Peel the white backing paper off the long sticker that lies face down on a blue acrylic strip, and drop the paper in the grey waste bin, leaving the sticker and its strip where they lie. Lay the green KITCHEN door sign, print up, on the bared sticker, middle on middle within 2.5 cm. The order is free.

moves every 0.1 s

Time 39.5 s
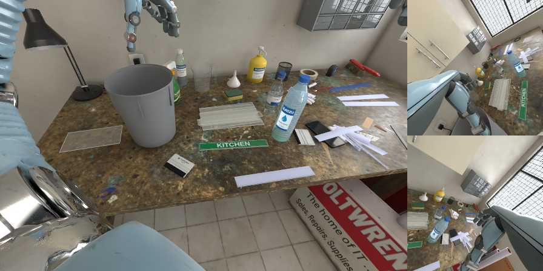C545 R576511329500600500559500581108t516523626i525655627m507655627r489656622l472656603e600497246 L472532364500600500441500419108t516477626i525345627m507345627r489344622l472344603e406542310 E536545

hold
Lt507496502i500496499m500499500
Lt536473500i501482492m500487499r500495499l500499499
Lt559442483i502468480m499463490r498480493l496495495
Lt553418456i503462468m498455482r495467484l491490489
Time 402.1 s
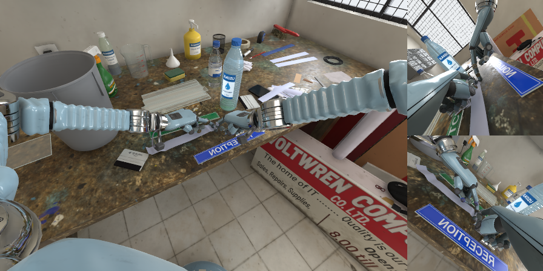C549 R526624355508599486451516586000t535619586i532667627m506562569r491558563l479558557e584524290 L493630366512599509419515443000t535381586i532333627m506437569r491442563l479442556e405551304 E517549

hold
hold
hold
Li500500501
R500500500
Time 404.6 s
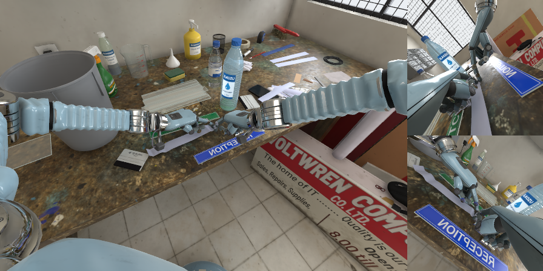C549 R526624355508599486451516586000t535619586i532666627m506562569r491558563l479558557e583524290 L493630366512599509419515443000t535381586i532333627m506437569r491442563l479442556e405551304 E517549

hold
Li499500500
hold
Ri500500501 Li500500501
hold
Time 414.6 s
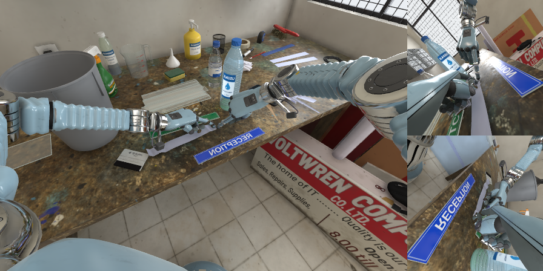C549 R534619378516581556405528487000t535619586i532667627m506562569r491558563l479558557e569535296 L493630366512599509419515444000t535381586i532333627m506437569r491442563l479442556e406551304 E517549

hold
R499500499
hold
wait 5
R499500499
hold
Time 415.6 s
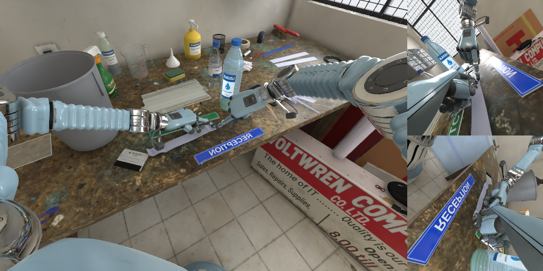C549 R533619378516581556405528487000t535619586i532667627m506562569r491558563l479558557e569535296 L493630366512599509419515444000t535381586i532333627m506437569r491442563l479442556e406551304 E517549

hold
R500499500
hold
hold
hold
hold
hold
R500500500
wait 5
R499500500
hold
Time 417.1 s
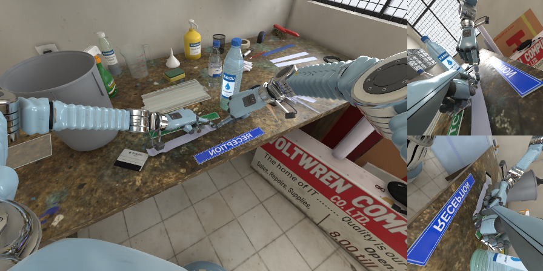C549 R533619378516581556405528487000t535619586i532667627m506562569r491558563l479558557e569535297 L493630366512599509419515444000t535381586i532333627m506437569r491442563l479442556e406551304 E517549

hold
R500500499
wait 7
R499500499
hold
R500499500
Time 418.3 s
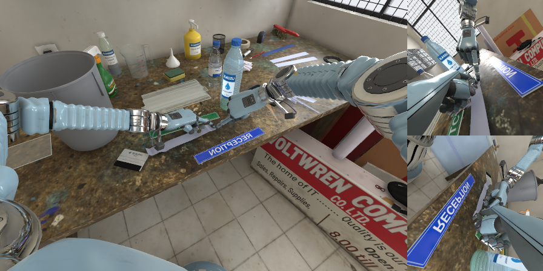C549 R533619378516581556405528487000t535619586i532667628m506562569r491558563l479558557e569535297 L493630366512599509419515444000t535381586i532333627m506437569r491442563l479442556e406551304 E517549

hold
hold
hold
hold
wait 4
R499500500
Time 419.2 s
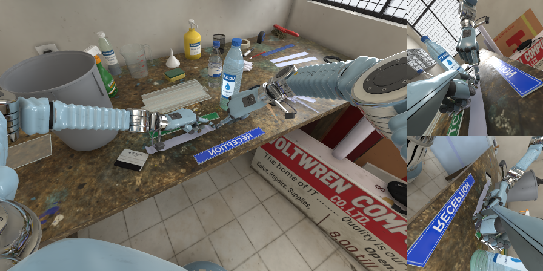C549 R533619378516581556405528487000t535619586i532667628m506562569r491558563l479558557e569535297 L493630366512599509419515443000t535381586i532333627m506437569r491442563l479442556e406551304 E517549

hold
hold
Ri500500499
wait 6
R499499500
hold
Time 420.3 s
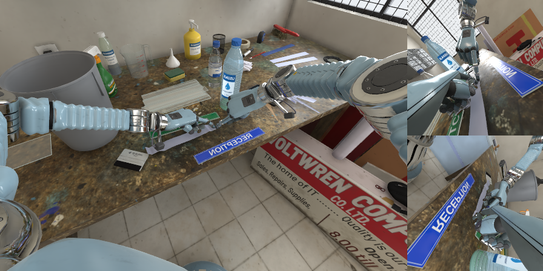C549 R532619378516581556405528487000t535619586i532666627m506562569r491558563l479558557e569535297 L493630366512599509419515443000t535381586i532333627m506437569r491442563l479442556e405551304 E517549

hold
R500500499
hold
Ri499501500
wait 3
Ri500502500 Li500499499
hold
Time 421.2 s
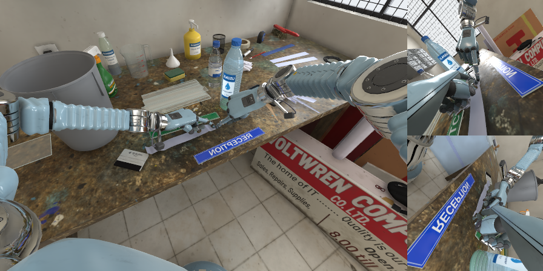C549 R532619378516581556405528487000t535619586i531667628m506562569r491558563l479558557e569535297 L493630366512599509419515443000t535381586i531334627m506437569r491442563l479442556e405551304 E517549

Ri500501499
hold
hold
R500501500
hold
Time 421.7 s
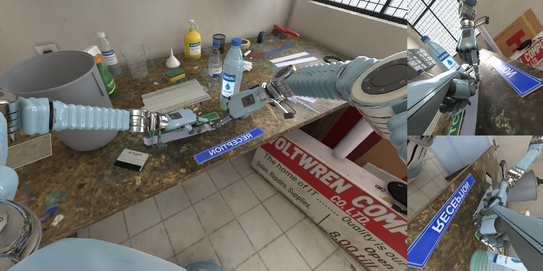C549 R532619378516581556405528487000t535619586i531667627m506562569r491558563l479558557e569536297 L493630366512599509419515443000t535381586i531333627m506437569r491442563l479442556e405551304 E517549

hold
Ri501501499 Li501499500
hold
hold
hold
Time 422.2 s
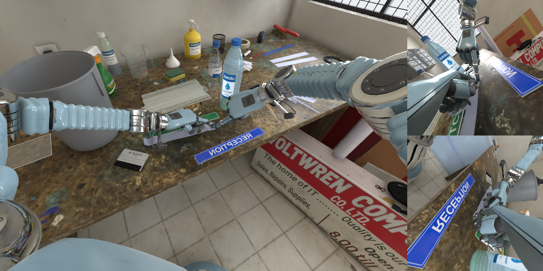C549 R532619378516581556405528487000t535619586i532666627m506562569r491558563l479558557e569536297 L493630366512599509419515443000t535381586i532333627m506437569r491442563l479442556e405551304 E517549

Ri500502499
hold
R501500499
hold
hold
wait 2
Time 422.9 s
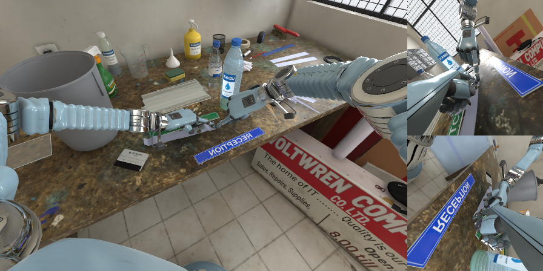C549 R532620378516581556405528487000t535619586i532667627m506562569r491558563l479558557e569536297 L493630366512599509419515443000t535381586i532333627m506437569r491442563l479442556e405551304 E517549

R501499500i501501500
Li500499499
R501500500
R501500500
hold
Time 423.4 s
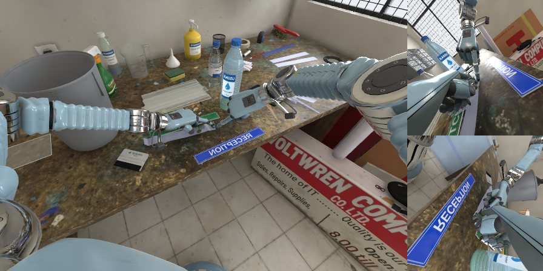C549 R533619378516581556405528487000t535619586i532668627m506562569r491558563l479558557e569536297 L493630366512599509419515444000t535381586i532333627m506437569r491442563l479442556e406551304 E517549

Ri500499500
Li500501500
Ri499499500
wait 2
R501499500 L500499499
R502499500 L500498499
R503499499 L500497500
R503499499
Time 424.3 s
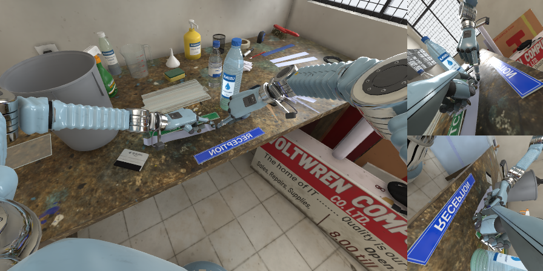C549 R534619378516581556405528487000t535619586i531666627m506562569r491558563l479558557e569536296 L493629366512599509419515444000t535381586i532334627m506437569r491442563l479442556e405551304 E517549

R502498500 L500498500
R502498500 L500497499
R503498500 L500497499
L500497500
hold
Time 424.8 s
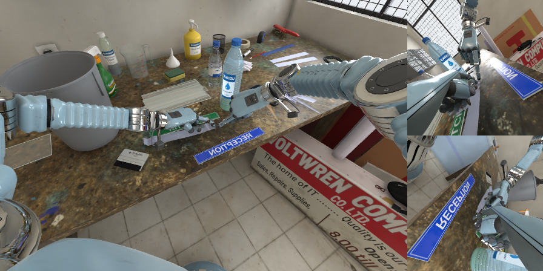C549 R535619378516581556405528487000t535619586i531666627m506562569r491558563l479558557e570535296 L493628366512599509419515443000t535381586i532334627m506437569r491442563l479442556e405550304 E517549

R501500499
hold
hold
R503500497497506503500 L500499500
R505500494495512506500 L500498500
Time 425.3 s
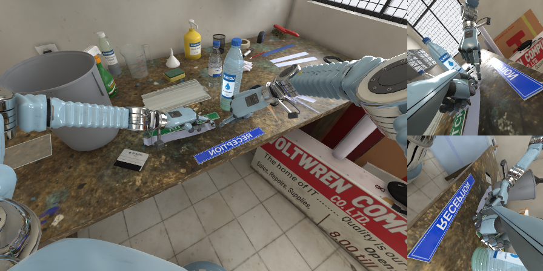C549 R535619378517582555405527488000t535619586i531666627m506562569r491558563l479558557e571535296 L493628366512599509419515444000t535381586i532334627m506437569r491442563l479442556e405549304 E517549

R507500492494514507500 L501497499
R507501492494514507500 L501496499
R506501493494514507500 L500497500
R506500493494514507500 L500497500
R505500492494514507500 L501497500
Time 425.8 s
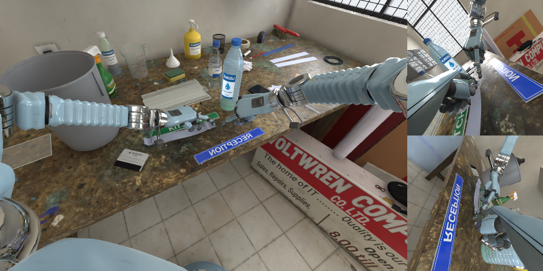C549 R539620373518590539402514514000t535619586i531666627m506562569r491558563l479558557e579531293 L493627366512599509419515443000t535381586i532334627m506437569r491442563l479442556e405548305 E517549

R505500492494514507500 L501497500
R504500493494514505500
R502500493494515504500
R500499492494515503500 L500499499
R500499491494515503500
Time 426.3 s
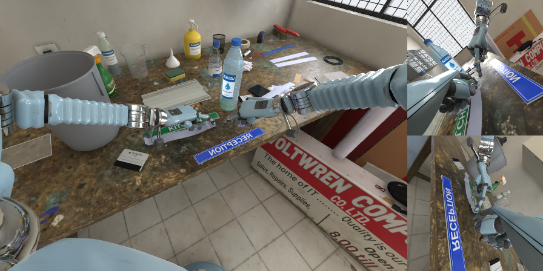C549 R540620368518596523409508540000t535619586i531666627m506562569r491558563l479558557e585527290 L493626366512599509419515444000t535381586i532334627m506437569r491442563l479442556e405547305 E517549

R500499492494515503500
R499499492494515503500
R498499492493515503500
R497498492493515503500
R496498492494515503500
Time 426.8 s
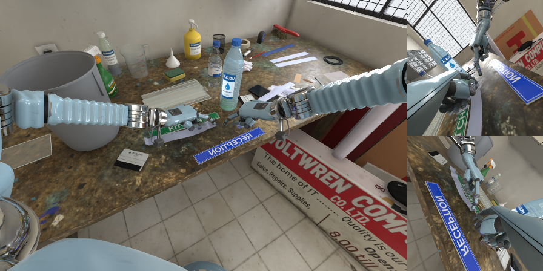C549 R539620363517598506424509564000t535619586i531666627m506562569r491558563l479558557e585521289 L493626366512599509419515443000t535381586i532334627m506437569r491442563l479442556e405547305 E517549

R496498492494515503500
R496498492494515503500
R496498492494515502500
R496499493494513502500
R496499494495510502500
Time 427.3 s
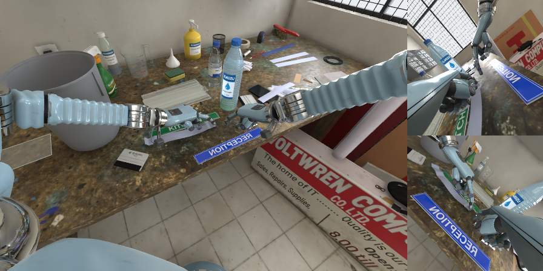C549 R537619358511599491444514581000t535619586i531666627m506562569r491558563l479558557e583515289 L493626366512599509419515443000t535381586i532334627m506437569r491442563l479442556e405547305 E517549

R498499496497508501500
R499499497498506501500
hold
R500499499
hold
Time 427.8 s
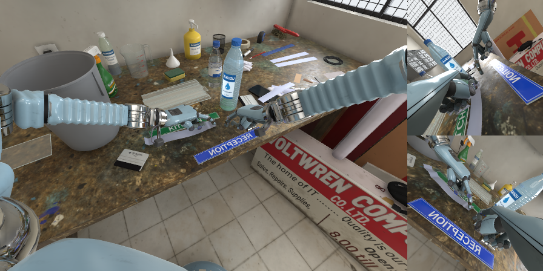C549 R536619357508599486451516586000t535619586i531666627m506562569r491558563l479558557e582514289 L493626366512599509419515443000t535381586i532334627m506437569r491442563l479442556e405547305 E517549

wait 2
Lt499506510i497501501m500500501
Lt497524528i492505501m501498504r500499501l500500501
Lt490559541i488509501m501498505r500499502l501500502
Lt486576532i489509500m501497509r500497505l501499504
Lt486562514i492505499r500498505l501499503
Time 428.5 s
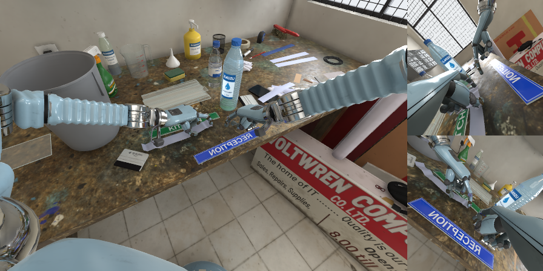C549 R536619357508599486451516586000t535619586i531666627m506562569r491558563l479558557e582514289 L493626366512599509419515443028t526433627i520343628m507435575r491441566l479442558e405547305 E517549

Lt491537501m500497506l501500502
Lt493527496m500496504r500499502l501500502
Lt495523494l501499502
Lt497518494r499499501
Lt498514494r499499501
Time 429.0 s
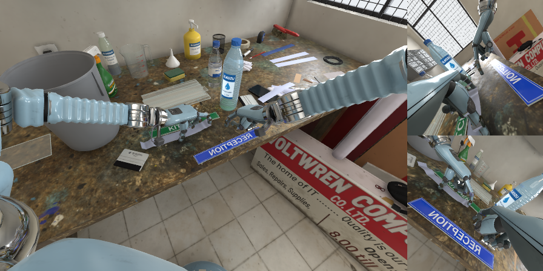C549 R536619357508599486451516586000t535619586i531666627m506562569r491558563l479558557e582514289 L493625366512599509419515443078t515482625i516344627m507431582r491439570l480441562e405547305 E517549

Lr499499501l500499501
Lt500505497r500499501
Lr500499501
hold
L500500500t501502499
hold
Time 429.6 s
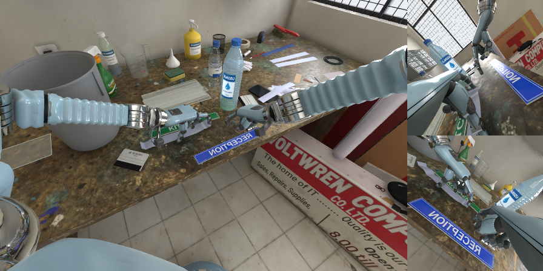C549 R536619357508599486451516586000t535619586i531666627m506562569r491558563l479558557e582514289 L493626366512599509419515443084t514488622i516344627m507431582r491437572l479440563e405547305 E517549

hold
hold
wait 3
Lt501501499
hold
hold
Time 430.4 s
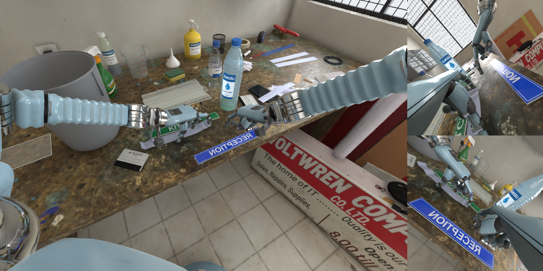C549 R536619357508599486451516586000t535619586i531666627m506562569r491558563l479558557e582514289 L493626366512599509419515444085t516489621i516344627m507431582r491437572l479440563e405547305 E517549

hold
hold
hold
hold
hold
Lt499500500
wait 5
Lt501493504
Lt501492504
hold
hold
Lt500499500
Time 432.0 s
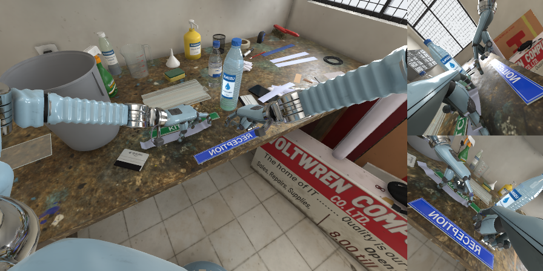C549 R536619357508599487451516586000t535619586i531666627m506562569r491558563l479558557e582514289 L493626366512599509419515443079t516483624i516344627m507431582r491437572l479440563e405547305 E517549

hold
Lt500501499
R501500500 L502499500i500503500
R504499499 L505495500499501501500t500501499
R507499498 L508493501498502502500t499499499i500505500
R509499498 L507493502498502502500t500492503
R509500498 L506496501498502502500t501486504
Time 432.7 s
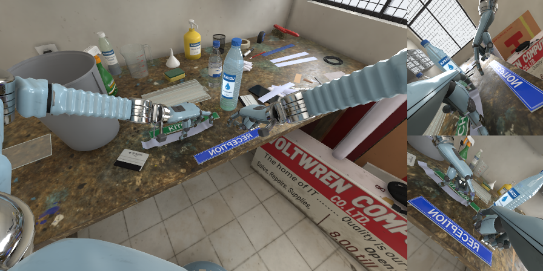C549 R538618356509599487451516586000t535619586i531666627m506562569r491558563l479558557e584513288 L495624366510599507418512445077t515483622i516349627m507431582r491437572l479440563e408542309 E517549

R507500498 L504497501498502502500t501489503i500503500
R507499498 L504497502498501503500t500493502i500505500
R508499499 L505497502499502503500t500497500
R508499499 L506498501499502503500t500494500i500505500
R508499498 L505498501498502503500t500496501i500504501m500501499r500500499l501500499
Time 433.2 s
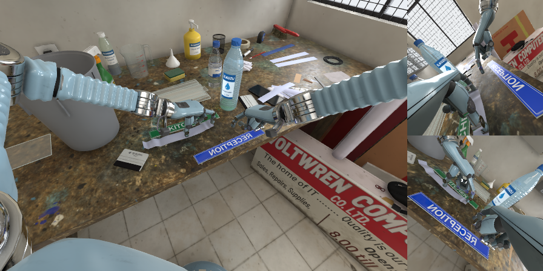C549 R543618356508599487451516586000t535619586i531666627m506562569r491558563l479558557e586513287 L498622367505600503415506447058t516467628i516356627m507431582r491437572l479440563e414534313 E517549

R507499498 L504498501498502503500t500501500i500502500m500501500r500499500l501500500
L505498501499502503500t500498499i500503500
L505498501499502503500i500504500
R500500500 L505498502498502503500t500495499i500505500
L505498501498502503500t500490501i500505500m500499500
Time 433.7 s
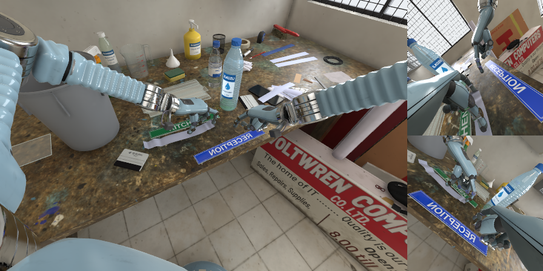C549 R545618355508599487451516586000t535619586i531666627m506562569r491558563l479558557e587513286 L500622368500600499413500451051t516464627i516362628m507432582r491437572l479440563e422527318 E517549

L505499501499501503500t500495501i500504500
L505499501499501502500t500496500i500505500
L505499501498502502500t500496500i500504500
L506499501498502503500i500505500
L506499501499502503500t500495500i500504500
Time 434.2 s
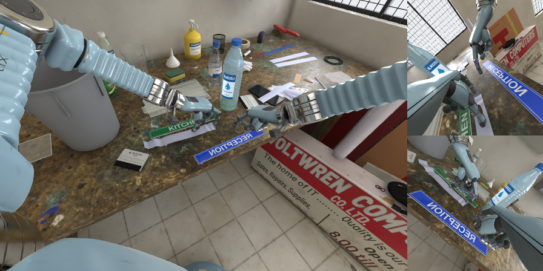C549 R545618355509599486451516586000t535619586i531666627m506562569r491558563l479558557e587513286 L503621369495600496412494453040t516457628i516369627m507430582r491437572l479440563e431521321 E517549

L505499501499502503500t500495500i500505500
L504499500499502502500t500495500
L505499500500502501500t500495500i500505500
L505501501500502500500t500495500e502503501
L505501501t500495500i500505500
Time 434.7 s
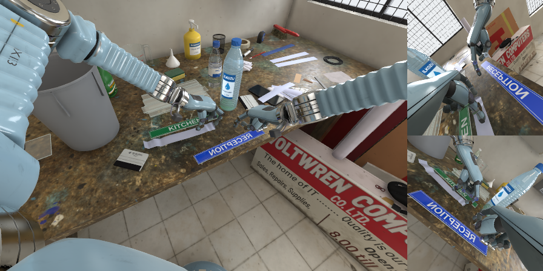C549 R545618355508599487451516586000t535619586i531666627m506562569r491558563l479558557e587513286 L505621369493600496410491457030t517450628i516376627m507430582r491437572l479440563e436519322 E517549

L504501500500502500500t499495500
L505500500t499495500i500505500
L505500500501502500500t499495500
L505501500500502500500i500505500
L504501500500502500500t500496499
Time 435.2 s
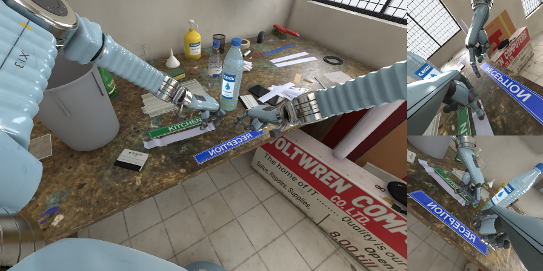C549 R545618355509599486451516586000t535619586i531666627m506562569r491558563l479558557e587513286 L508622370492600496409491460022t517444628i516382627m507430582r491437572l479440563e438520323 E517549

L505501500500502500500t500491499i500505500
L505501500500502500500t499499500i500503500m500502498r500500498l501500498
L505501500500502500500t499499500i500501500m500501500r499500500l501500500
L504500500t499496499i500504500
L504501500500502500500t499490500i500505500m500501500r500500501
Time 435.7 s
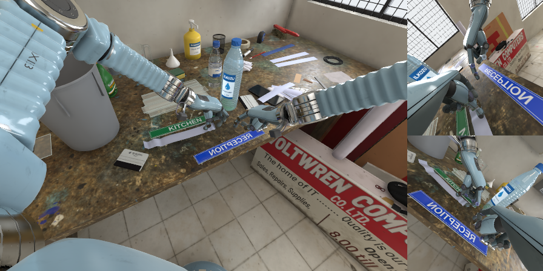C549 R545618355508599486451516586000t535619586i531666627m506562569r491558563l479558557e587513286 L510622370492600496407491463016t517441627i516387627m507430582r490437571l479440563e441521324 E517549

L505501500t499489500i500505500
L505501500500502500500t499489499i500505500
L505500500i500505500
L505500500501502500500t499497500i500502499m500502498r500500499l501500499
L505501500t499500501i500501500m500501500r499500500l501500500
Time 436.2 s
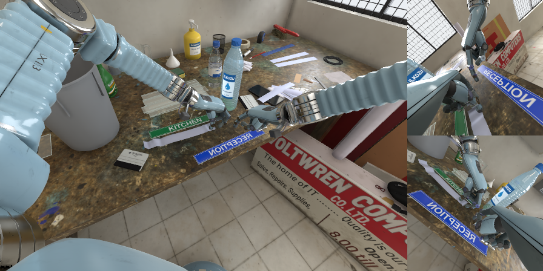C549 R545618355508599486451516586000t535619586i531666627m506562569r491558563l479558557e587513286 L513623370492600497406491467000t517428627i517393627m507430581r491437571l480440563e444522325 E517549

L503501499500502500500t499497499i500504500
L502500499
Li500503500
hold
hold
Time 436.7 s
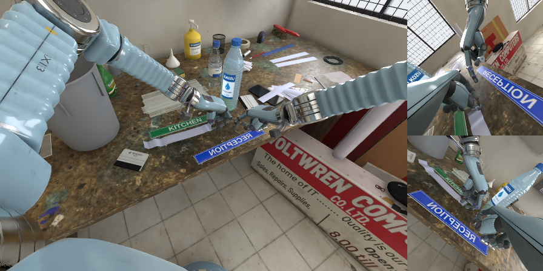C549 R545618355508599486451516586000t535619586i531666627m506562569r491558563l479558557e587513286 L514623370492600497405491468000t518425626i517395627m506432581r490437572l479440563e445522325 E517549

L499498501501498497500t498506502i499493500
L498496502502497495500t498507501
L497496503502496495500t498511501
L497497503502496495500t499506500i500498500
L497498502502496495500t499504500
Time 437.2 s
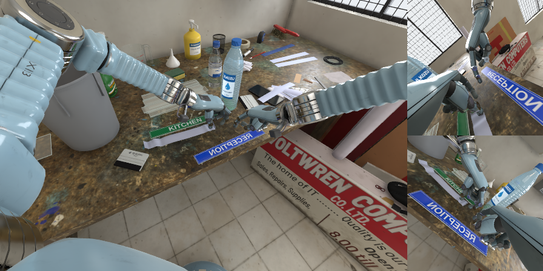C549 R545618355508599486451516586000t535619586i531666627m506562569r491558563l479558557e587513286 L513621372500600500407500462011t516437629i516388627m507431582r490437572l479440563e437526324 E517549

L496500503502496495500t500498498
L496503503502497495500
L495505503502497495500
L495506503502497495500
L495507502502498496500
